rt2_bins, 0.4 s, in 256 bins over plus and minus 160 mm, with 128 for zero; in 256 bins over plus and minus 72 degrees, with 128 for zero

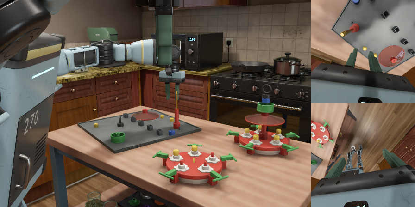R 423 -266 423, 0 0 -100, 0 -100 0, 110. L 502 597 139, 0 0 -100, -88 47 0, 33. Base. Camera 399 -795 473, 2 97 -25, 100 -2 -2

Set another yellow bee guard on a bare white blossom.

0 128 128 128 128 128 128 0 129 154 75 128 127 127 179 128 128 128
